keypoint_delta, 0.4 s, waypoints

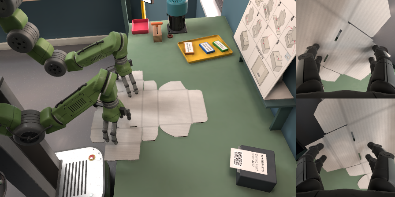R -182 771 585, 1 100 -1, 36 1 93, 111, tips 19 -63 147, 18 64 147, -18 64 147, -18 -63 147. L -172 799 875, 1 100 0, -49 0 87, 126, tips 18 75 146, 18 -75 146, -18 -74 146, -18 75 146. Base. Camera 1633, -6 72 69, 100 8 0

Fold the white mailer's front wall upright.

R448493525597493512449505475t500510500i500486500m500485500r500514500 L496516501500500492497500506t501491503i500509504m500506502r500497501 B500500500
